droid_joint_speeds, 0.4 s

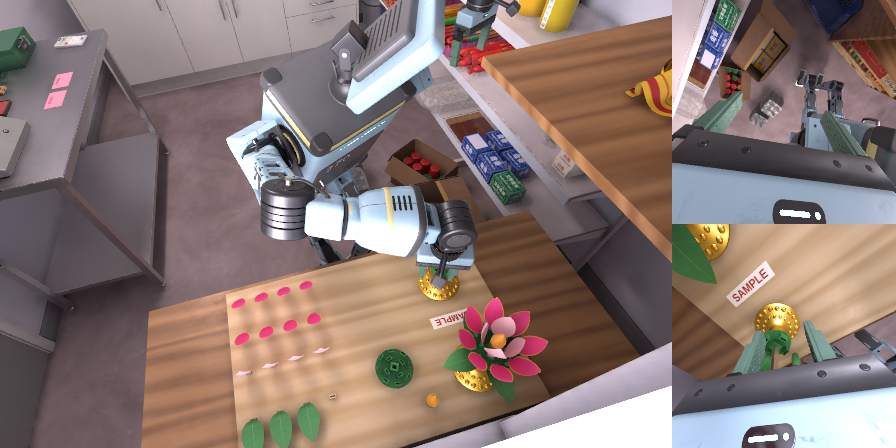R joints 147 22 -119 83 -58 79 99, 553 -129 136, -3 3 -100, -75 -67 1, 54. L joints 64 129 10 124 148 -107 33, 213 362 341, 0 0 -100, 0 -100 0, 110. Torso joints 395. Base. Camera 737 -523 890, -49 34 -81, 65 76 -7

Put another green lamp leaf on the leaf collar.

[-0.16, 0.53, 0.20, 0.11, -0.38, 0.26, -2.13, 0.54, 0.00, 0.00, 0.00, 0.00, 0.00, 0.00, 0.00, 0.00, 0.000, 0.000, 0.000, 0.000]
